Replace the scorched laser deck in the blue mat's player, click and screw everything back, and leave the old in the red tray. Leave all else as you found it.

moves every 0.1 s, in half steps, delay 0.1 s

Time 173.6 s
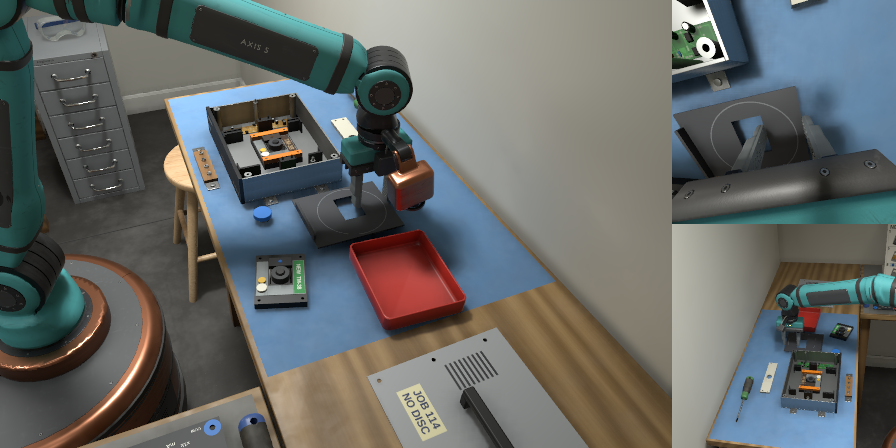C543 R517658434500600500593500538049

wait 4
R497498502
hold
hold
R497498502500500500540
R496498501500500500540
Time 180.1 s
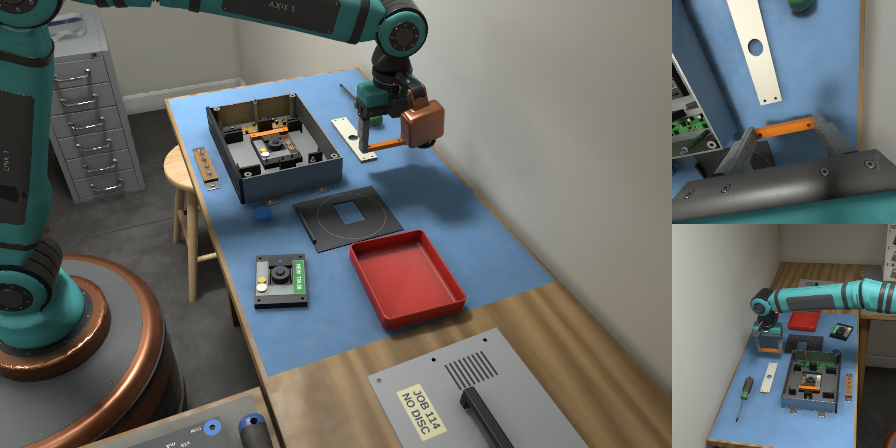C543 R524650464499600500593501538077

R498544501
R498528501
hold
hold
hold
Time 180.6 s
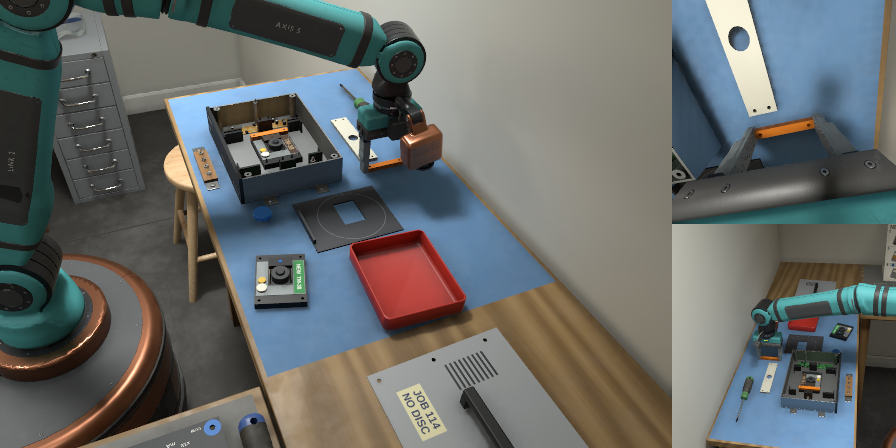C543 R525660464500600500593500538077

hold
R497498500500500500515
hold
hold
hold
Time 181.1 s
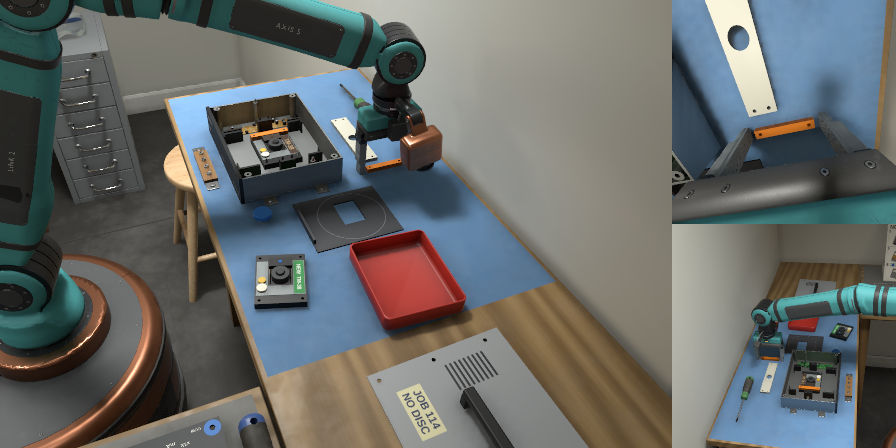C543 R525660464500600500593500538092

R498484501
R498462501
R497434502
R492410503
R473410510
R442426519
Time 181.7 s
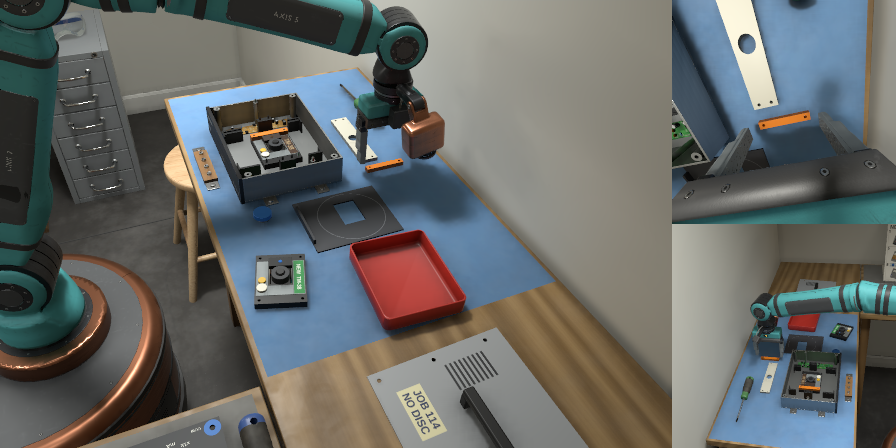C543 R524652464500600500593500538092

R407452532
R379474540
R363488546
R356496549
R353498549
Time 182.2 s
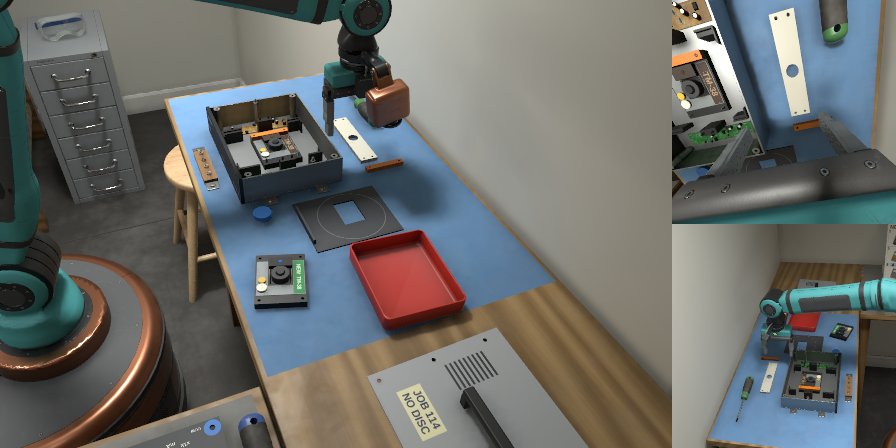C543 R506642470500600500593500538092

R353498549
R357498548
R366500547
R391512537
R424532525
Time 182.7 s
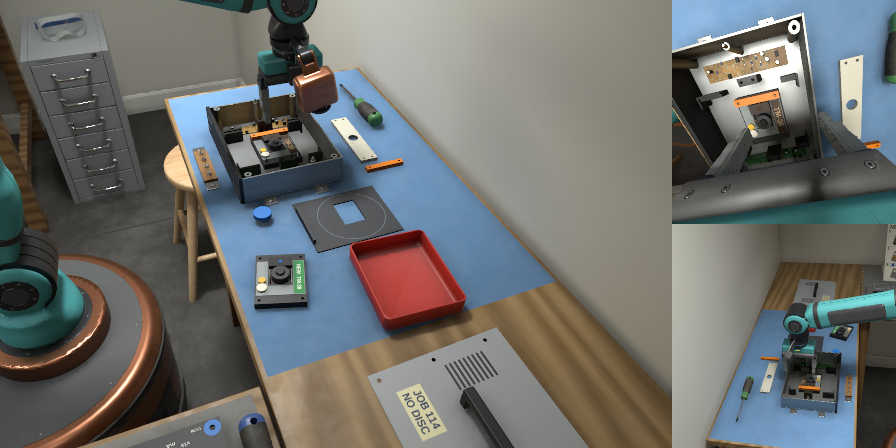C543 R476642480500600500593500538092

R461552514
R484562504
R494558502
R497544500
R497528500
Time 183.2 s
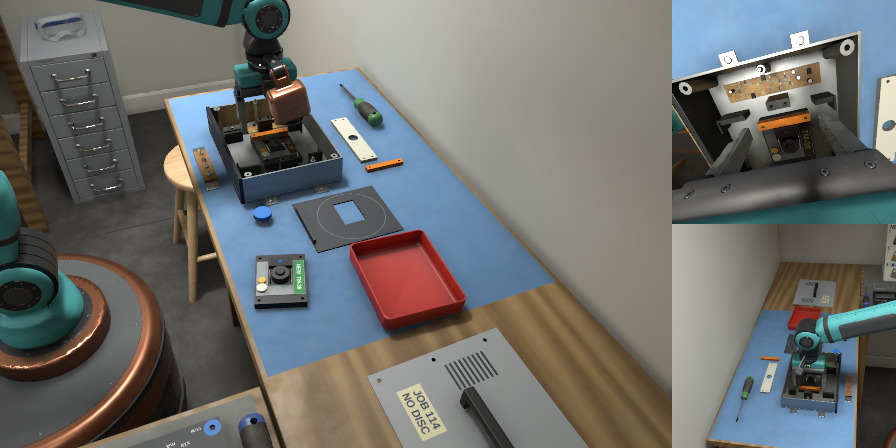C543 R467652484500600500593500538092

hold
R499504498
hold
hold
R498498501
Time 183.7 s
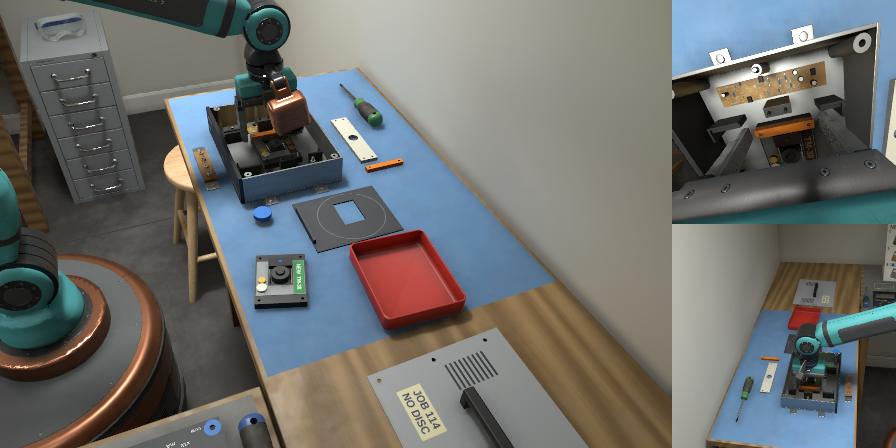C543 R467656484500600500593500538092

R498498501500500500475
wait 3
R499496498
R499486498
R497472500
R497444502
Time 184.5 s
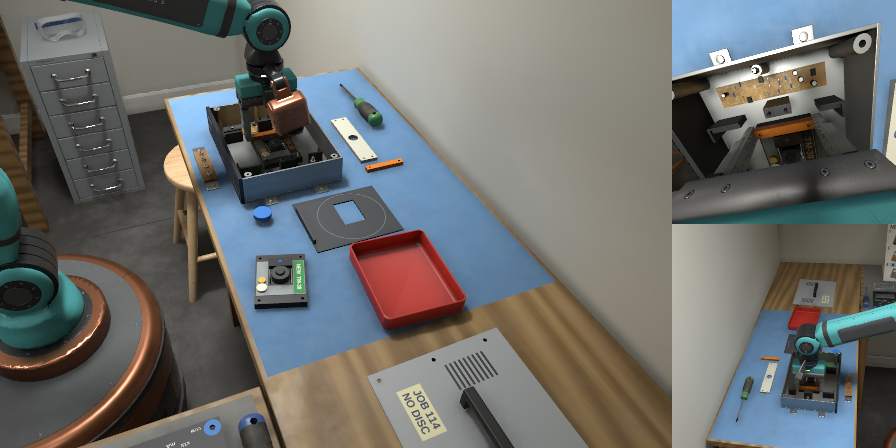C543 R467656484499600500593501538077

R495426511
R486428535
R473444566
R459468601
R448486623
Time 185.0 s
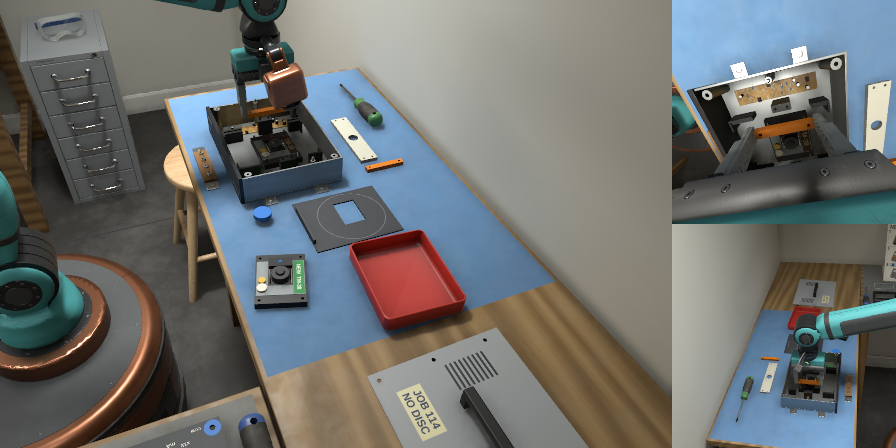C543 R465644489500600500593500538078

R446502630
R449518621
R463546588
R477570554
R489580523
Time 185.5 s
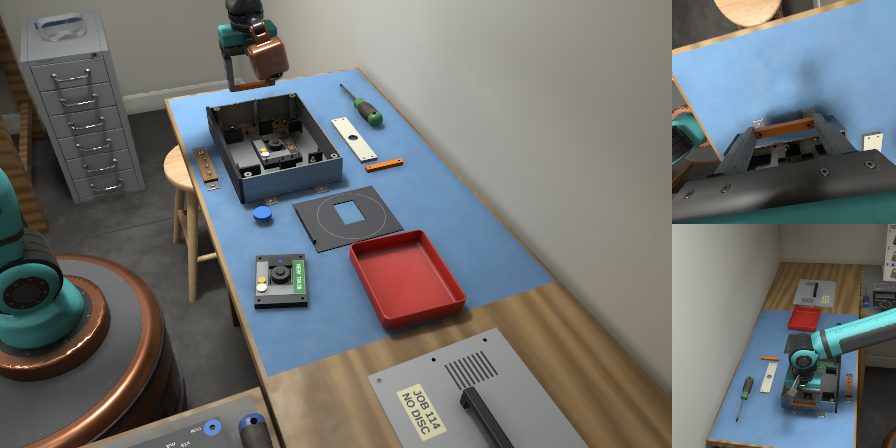C543 R455645513500600499593500538077

R496572508502500499500
R497552500
R499536498
hold
R499508498
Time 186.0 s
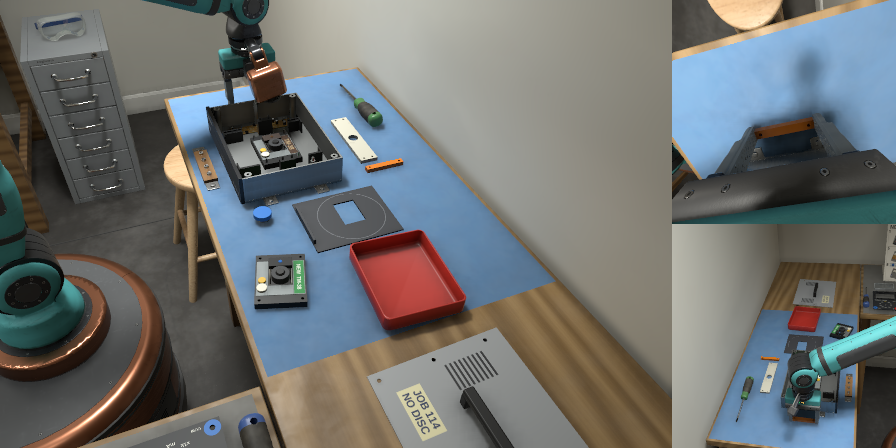C543 R454659516500600500593500538077

hold
hold
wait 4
R500498497
hold
hold
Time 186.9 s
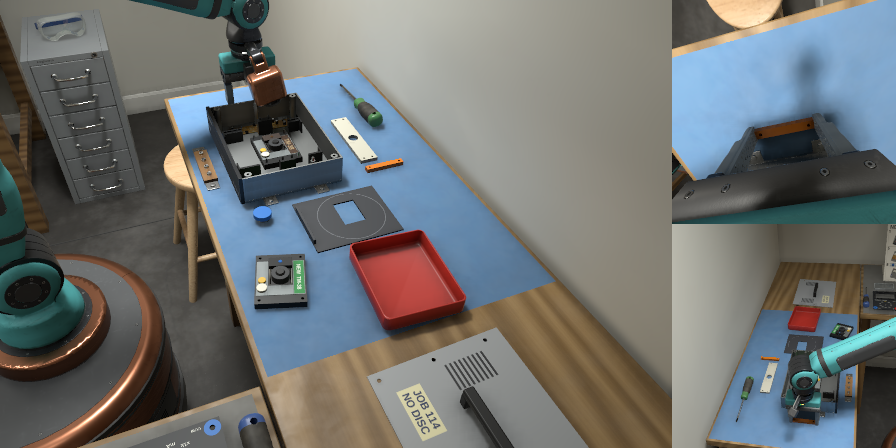C543 R454660516500600500593500538077

hold
R499498498500500500515
hold
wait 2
R500494500
R500474500
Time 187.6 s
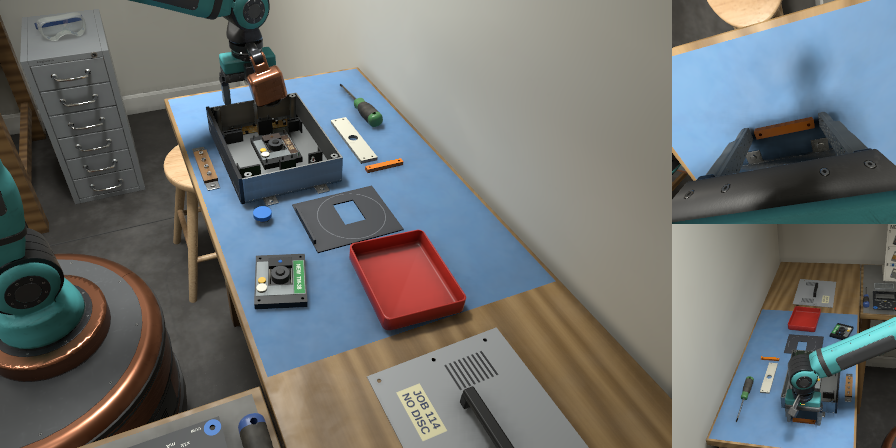C543 R454660516500600500593500538092

R499450498
R499420496
R502406486
R516416457
R528440423
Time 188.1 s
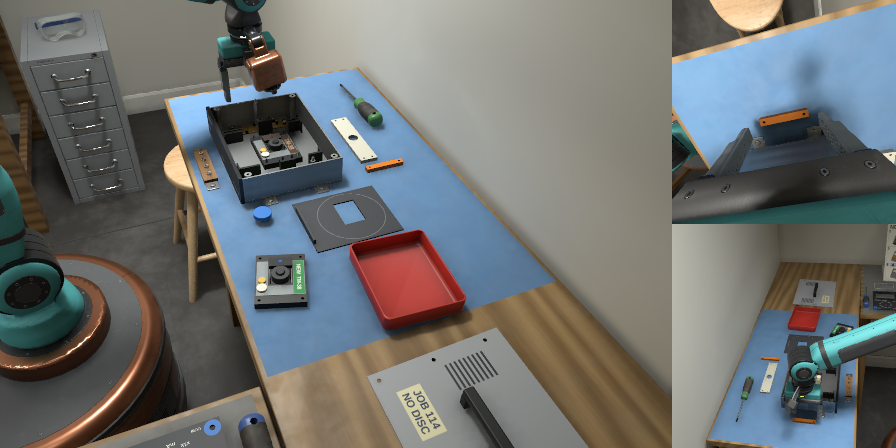C543 R454652516500600500593500538092

R542468391
R550486371
R553496358
R555500357
R550506371
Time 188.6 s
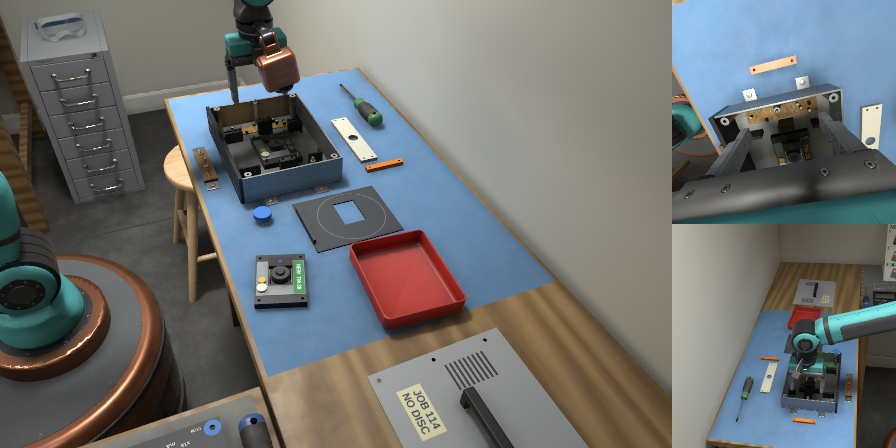C543 R461642497500600501593500538092

R541514392
R526538430
R513558463
R503570488
R499568496
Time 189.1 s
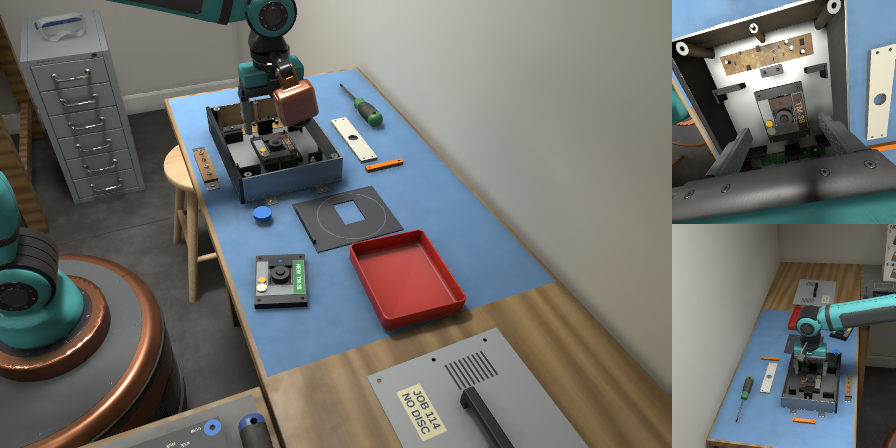C543 R471647474500600501593500538092

R497554500
R497540500
R497522500
hold
hold
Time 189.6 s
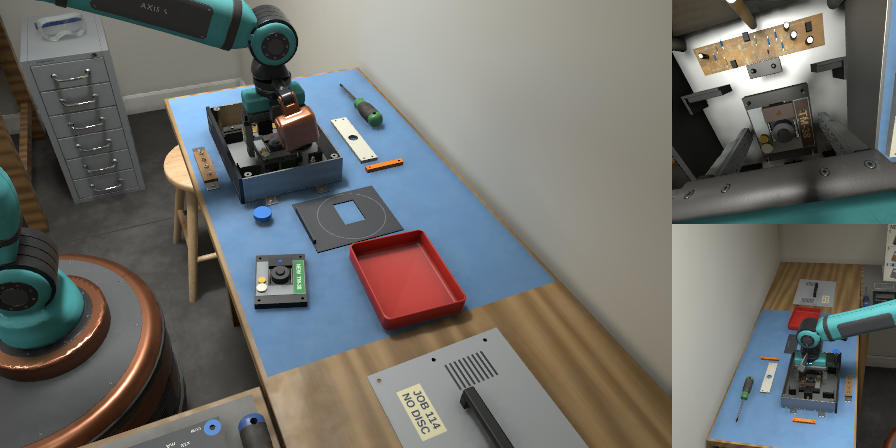C543 R471658474500600500593500538092

hold
R498498501500500500475
hold
hold
hold
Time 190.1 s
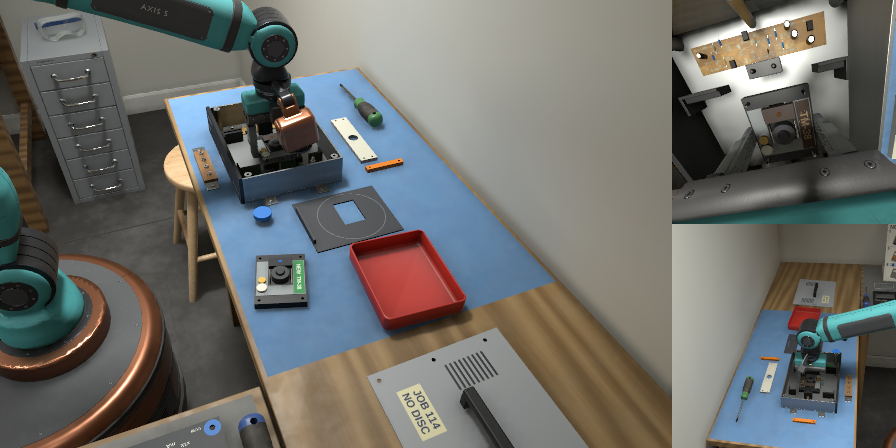C543 R471659474500600500593500538077

R499494498
R499478498
R499454498
R501424494
R508408484
R527418456
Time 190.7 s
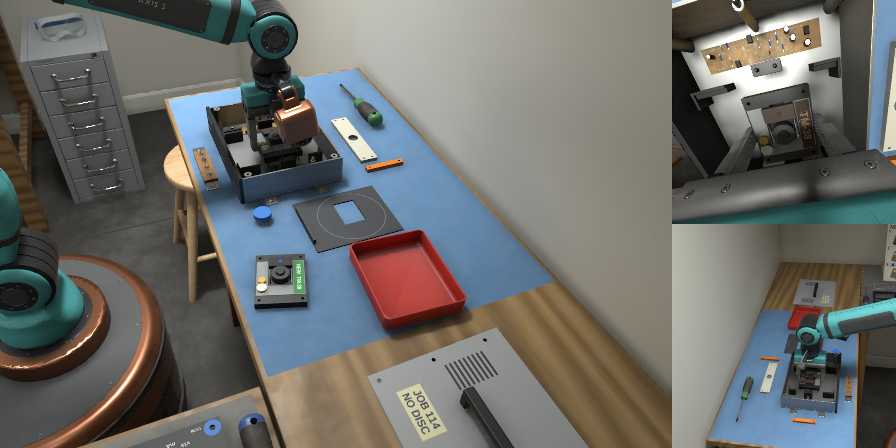C543 R471655474500600500593500538077

R548442423500502500500
R569472394500504500500
R579486374
R584494366499504498500
R586498362
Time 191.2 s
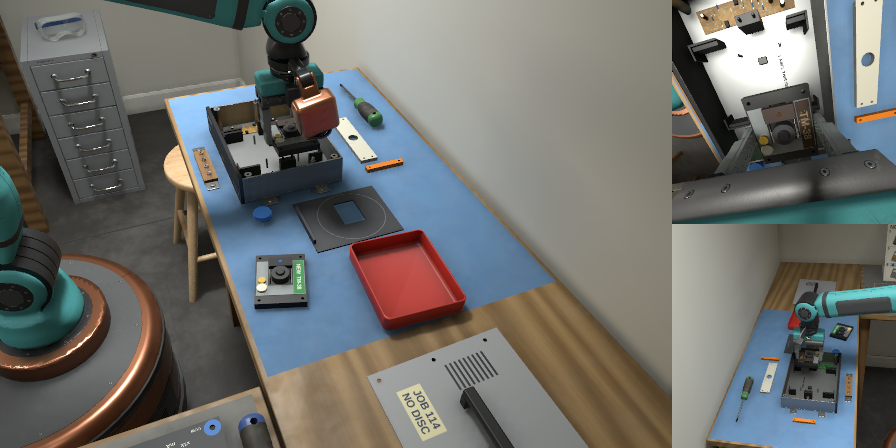C543 R481642458500600501593500536077

R586498362499504498500
R588500363
R587498364497504500500
R587498364
R586498362497504500500
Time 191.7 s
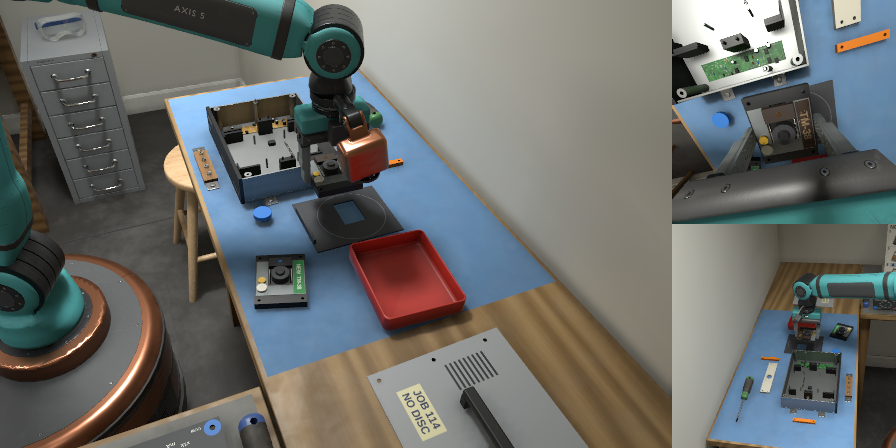C543 R500642429500600501594500534077

R586498362
R586498362499504498500
R586500367
R577512381
R562526401500502500500
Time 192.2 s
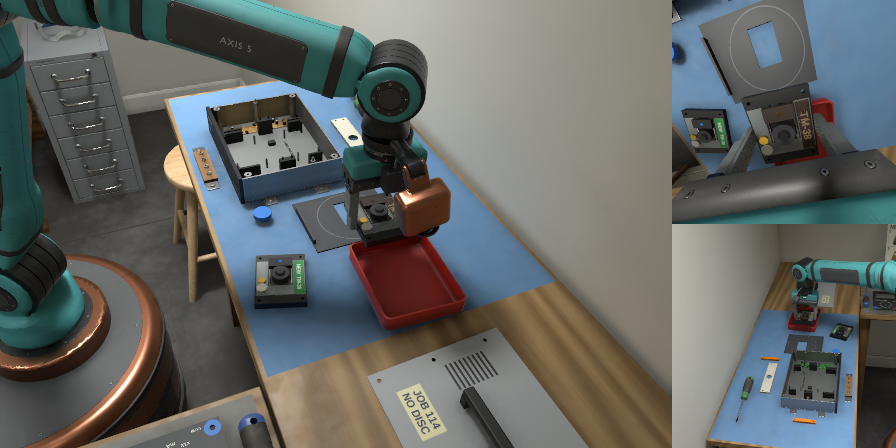C543 R518642400500600500595500532077

R538542436
R518548467
R506538491
hold
R498504501
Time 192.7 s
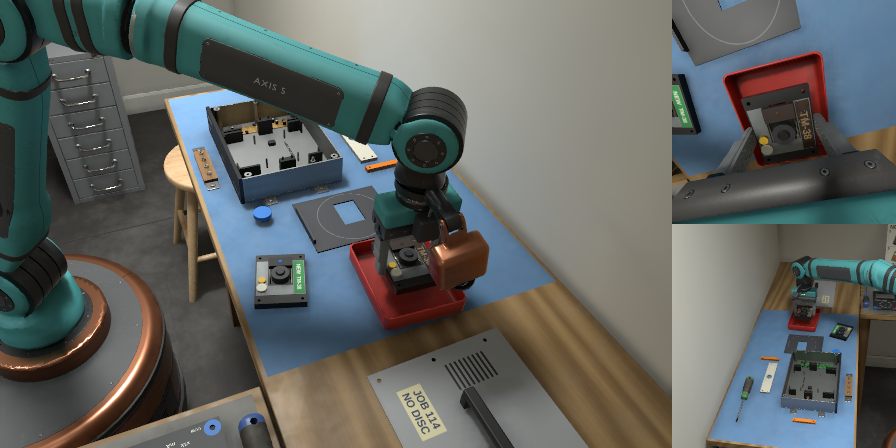C543 R527650387500600501595500531077

hold
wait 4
R497496502
hold
hold
hold
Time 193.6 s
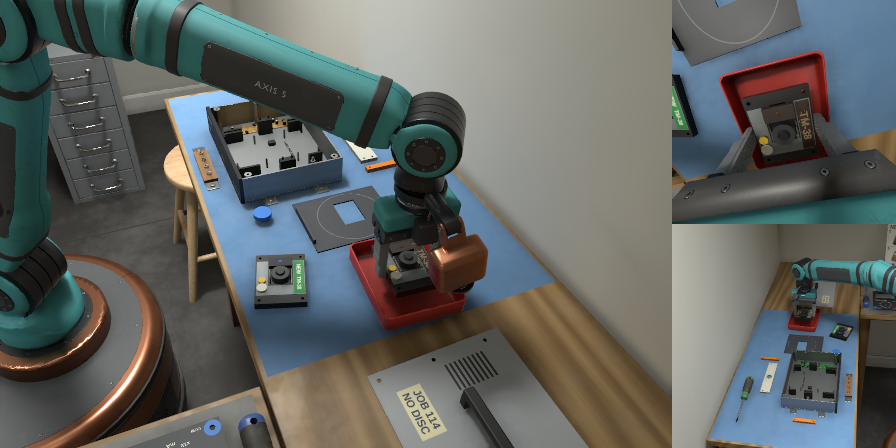C543 R527651387500600500595500531077

R497508502
R496520505
R496530505
R497532502
R497526502
R497520500499500498500
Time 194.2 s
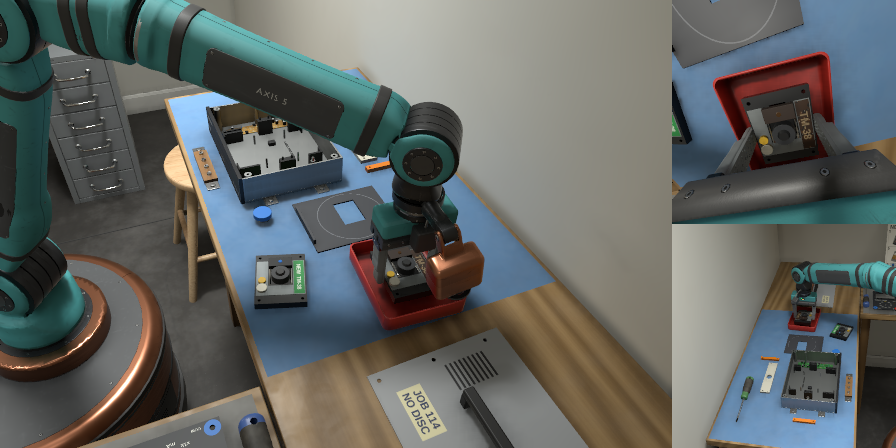C543 R527655388500600500595500531077

R498510501
hold
hold
hold
R497498500500500500515
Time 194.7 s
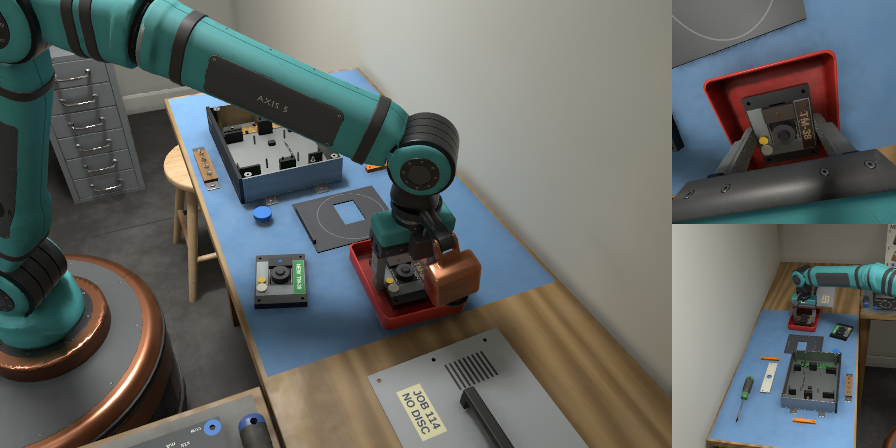C543 R527659388500600500595500531077

hold
hold
hold
R497482502
R497460502
R493432500
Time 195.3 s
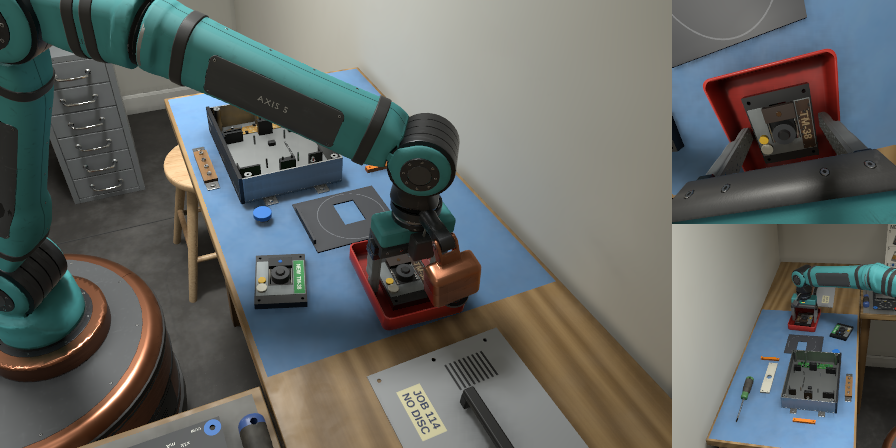C543 R527659388500600500595500531092

R486410501500502500500
R457412499500506500500
R418434500500512500500
R380462498500516500500
R356484498500520500500
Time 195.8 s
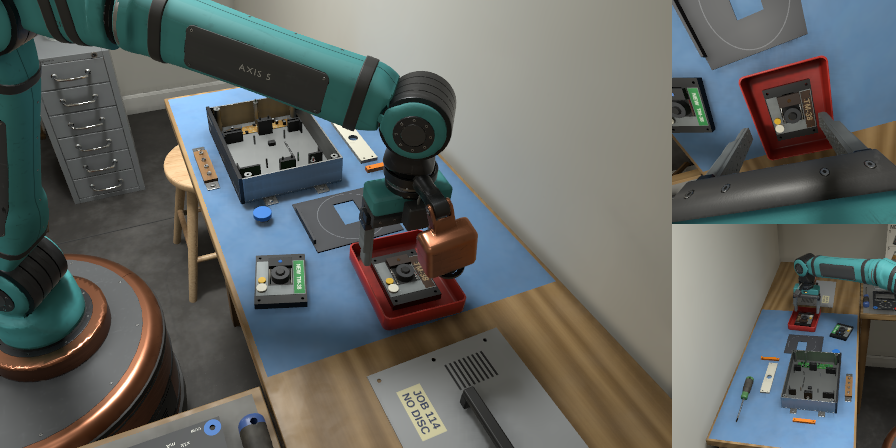C543 R521644388500600500596500528092

R344492499500522500500
R341496498500524500500
R354504499500522500500
R377520497500518500500
R416538499
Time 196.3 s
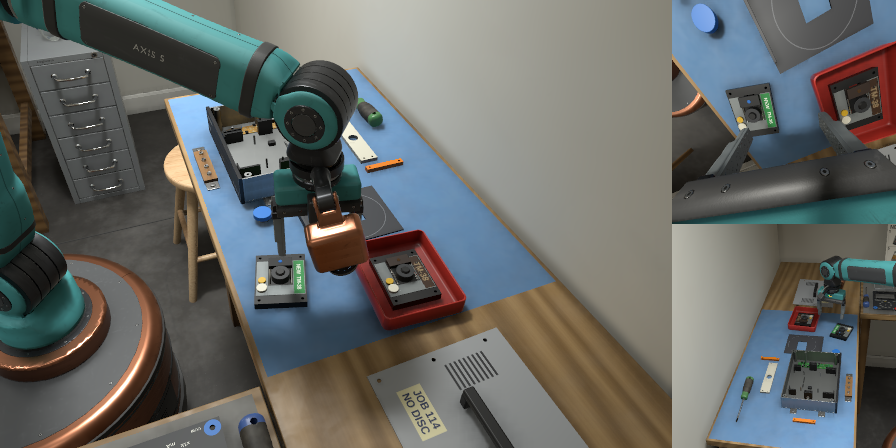C543 R490642387501600500599499513092

R453552499500506503500
R480548500
R493530500
hold
hold
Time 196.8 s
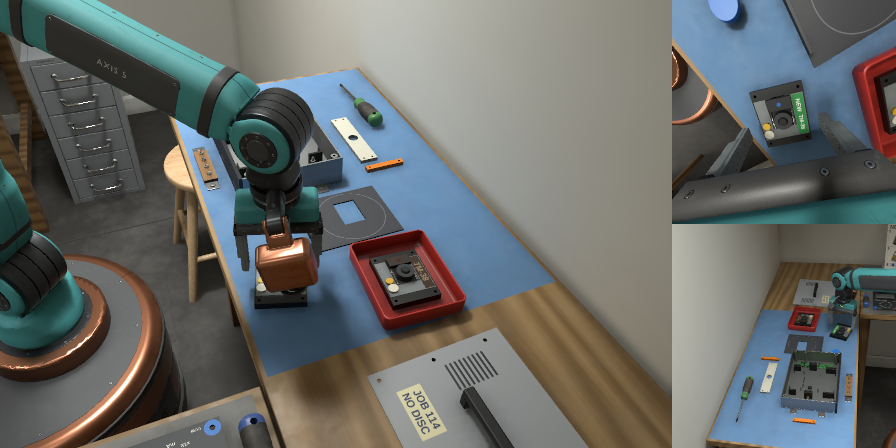C543 R480651387500600500600500507092

hold
R497510502500500500503
R496522505
R496534505
R498536504
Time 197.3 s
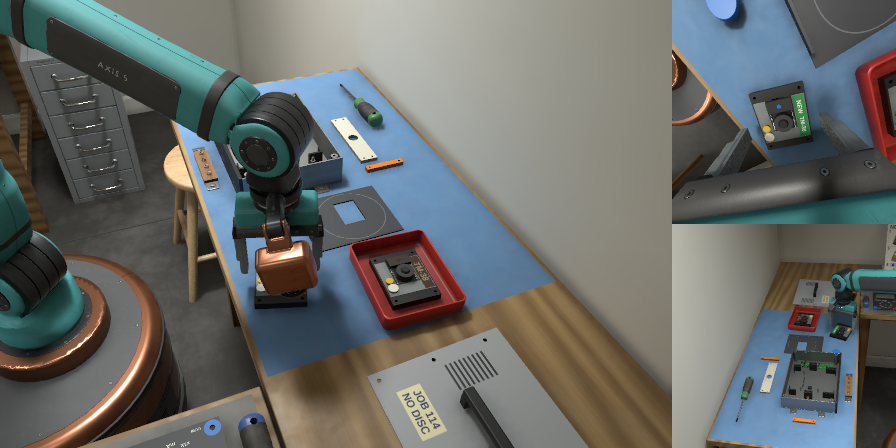C543 R479653387500600500600500507095

R498530501
R498524501
R497514500
hold
hold
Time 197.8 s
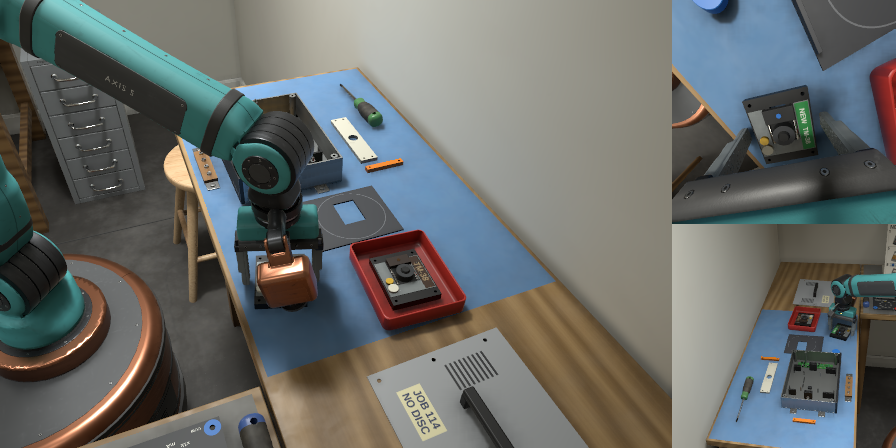C543 R479659387500600500600500507095

hold
R498498501499500498472
hold
hold
hold
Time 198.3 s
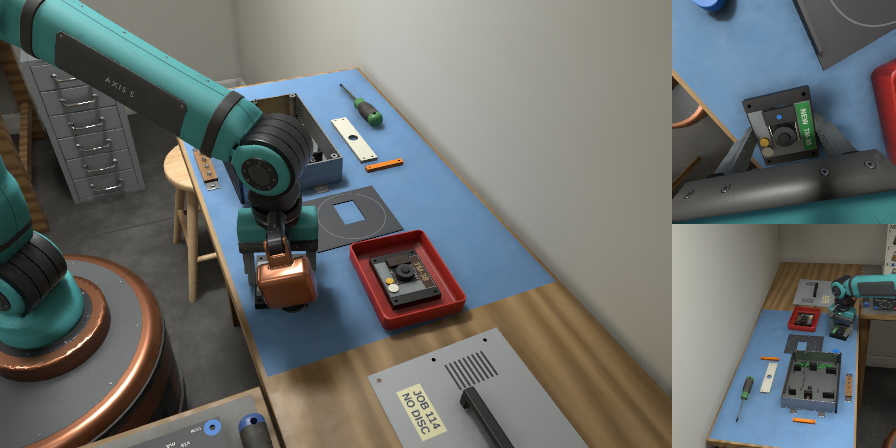C543 R479660387500600500600500507077

R497492500
R497474500
R497448502
R497416510500498500500
R495398523
R492412557500494500500
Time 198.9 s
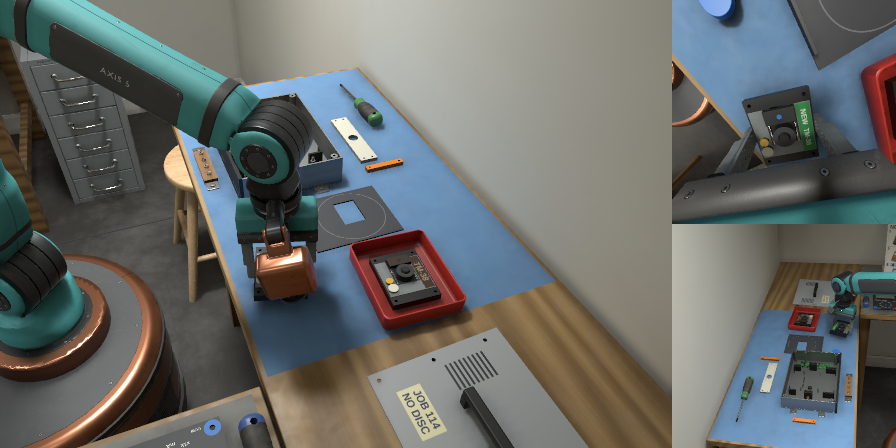C543 R479653388500600500600500508077

R487442595500490500500
R486474631500486500500
R482488650502484499500
R483496658503484500500
R482496660503484500500
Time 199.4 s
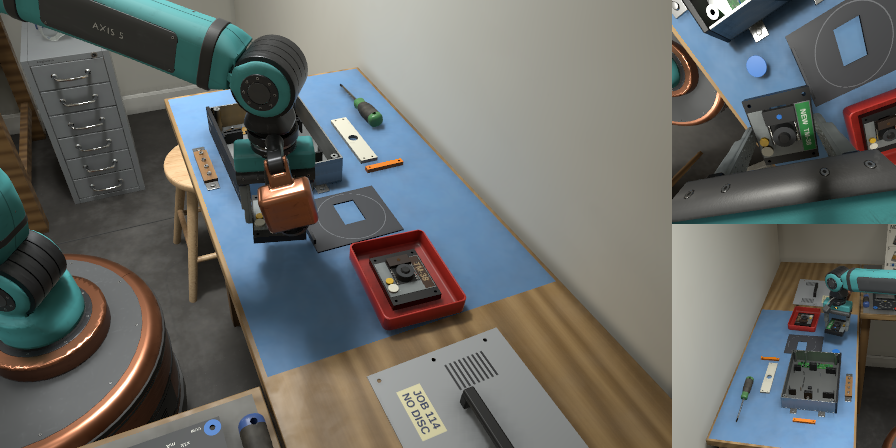C543 R477642407500600499599500515077

R481498662503484500500
R482498663502484499500
R481498662502484499500
R481498662502482499500
R482498660503482500500
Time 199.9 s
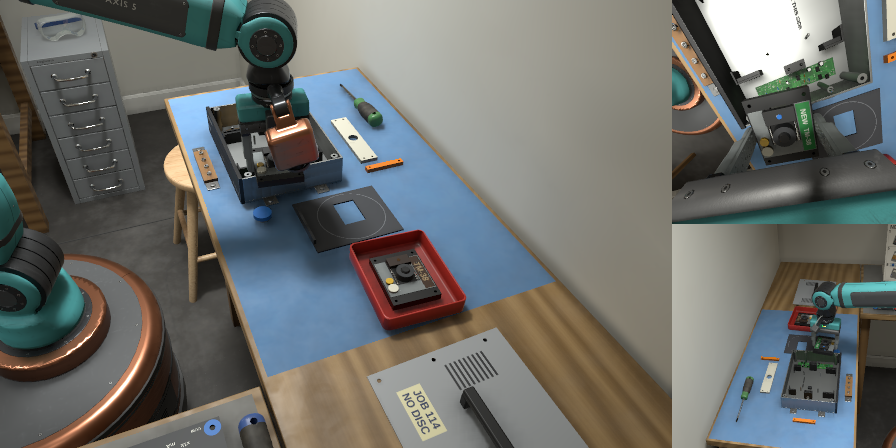C543 R474642441500600499597500526077

R482502656503484500500
R486520631503488500500
R490540599502490499500
R494554556
R496556525
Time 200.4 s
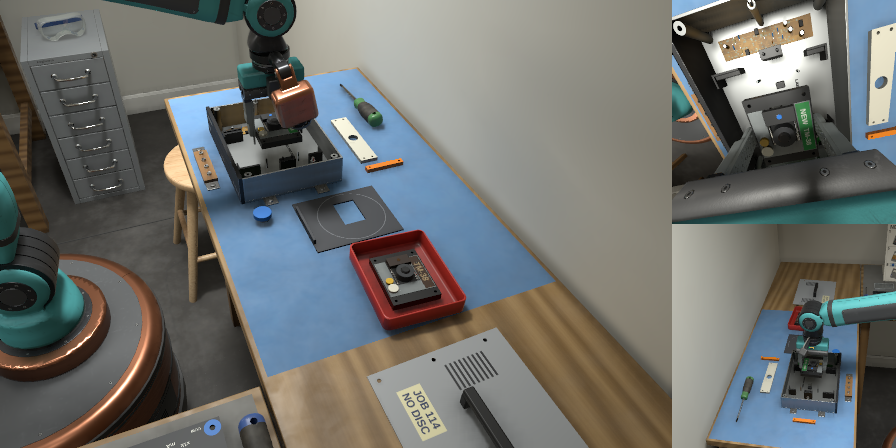C543 R471644471500600499593500536077

R497540507
R498520501
hold
hold
hold
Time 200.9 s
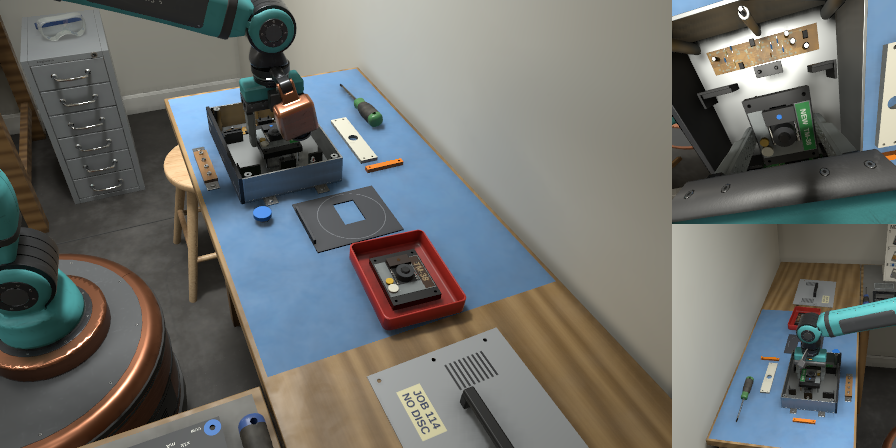C543 R470652474501600500593499538077

hold
hold
hold
R499498498
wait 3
R497498502
R497502502502500499500
R497506502
R498510501
R498512501
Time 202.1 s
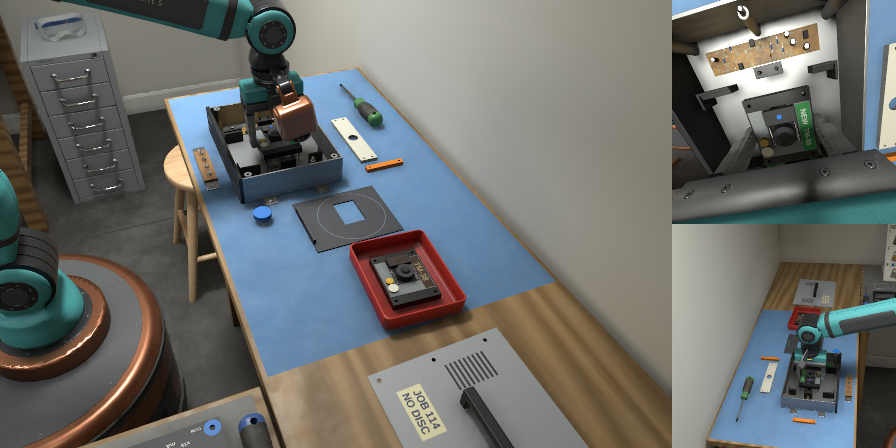C543 R470653474501600500593499538077

R497512500
R497512500
R497512500
R499512498
R499512498
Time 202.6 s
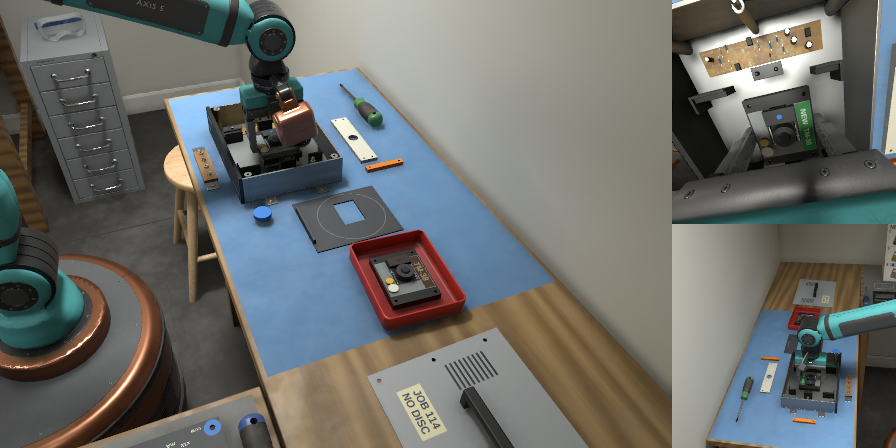C543 R470656474501600501593499538077

R499510498
R497508500
hold
hold
R498500501500500500517
